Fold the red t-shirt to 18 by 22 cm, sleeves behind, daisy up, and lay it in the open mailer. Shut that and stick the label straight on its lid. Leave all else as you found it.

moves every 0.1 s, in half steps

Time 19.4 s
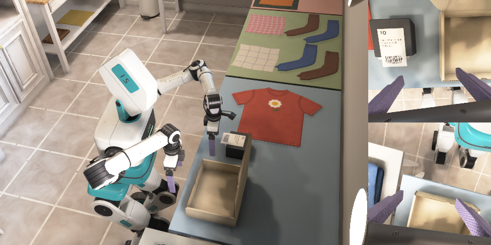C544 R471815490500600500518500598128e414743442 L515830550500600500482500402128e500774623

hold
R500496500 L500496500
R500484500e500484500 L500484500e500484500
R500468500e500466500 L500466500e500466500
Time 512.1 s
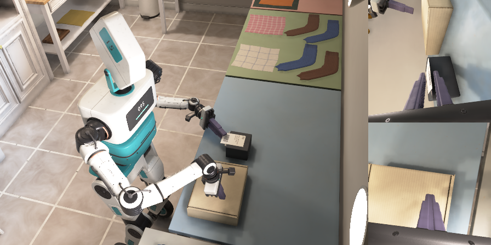C544 R520836478524596511475517405000e437775436 L529846576557514419483598505020e417825635

hold
L500500500500500500483
hold
hold
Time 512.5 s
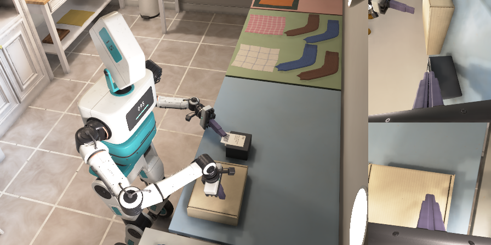C544 R519836478525596511475517405000e437775436 L529845576557513419484599505000e417825635

hold
hold
L498508500502500504500
hold
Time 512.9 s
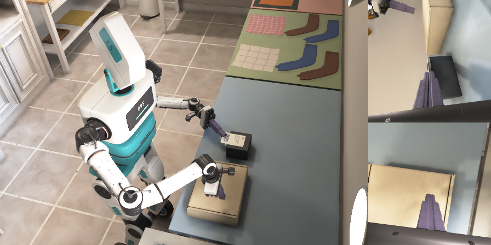C544 R519836478524596511475517405000e437775436 L529845576557513419484599505000e417825635

hold
L498504500
L498500500
L498496500
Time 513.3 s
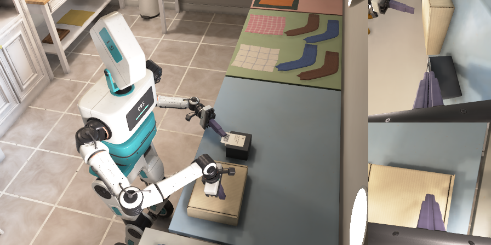C544 R520836478524596511475517405000e437775436 L529844576556514419483598505000e417825636

L498492500
L498488500500500502500
L498486500500500504500
L498484502
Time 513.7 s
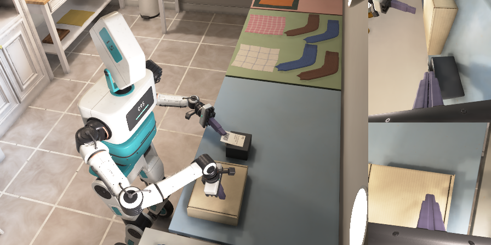C544 R520836478524596511475517405000e437775436 L529842576556515419481598506000e416823638

L498484502
L500484500502500502500
L500484500
L498488500
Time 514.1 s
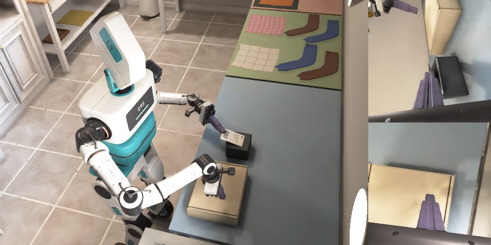C544 R520836478524596511475517405000e437775436 L529839576556517419480598507000e416822640

L498490502
L498490500
L498492500500500502500
L500496500
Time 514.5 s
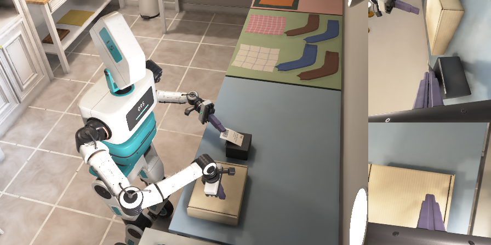C544 R520836478524596511475517405000e437775436 L528837576556518419479598507000e416821642

hold
hold
Le503502520
Le511486547
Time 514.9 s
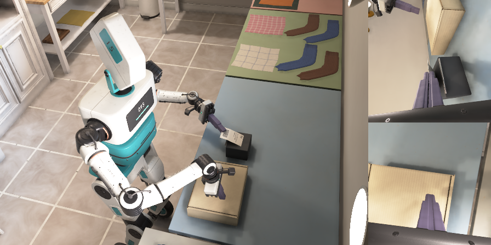C544 R520837478524596511475517405000e437776436 L528837576556517419479598507000e416821643

L500498500e518466563
Le522458561
Le523460555
Le525462549
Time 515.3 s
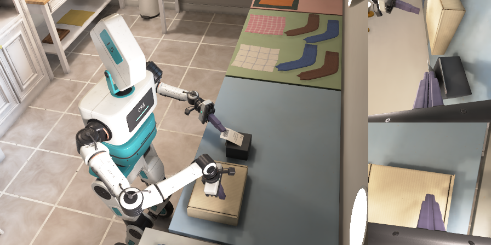C544 R520836478524596511475517405000e437776436 L528836576556518419479598507000e421813657

Le525462543
L498496500e518472529
L496490498e507484516
L496486496e500490508
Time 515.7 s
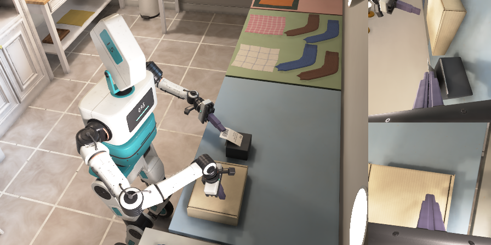C544 R520836478524596511475517405000e437776436 L528835576556518419479598507000e424807663

L496482494e500490508
L494480492e503488510
L493480490e503486510
L493480488e505486510
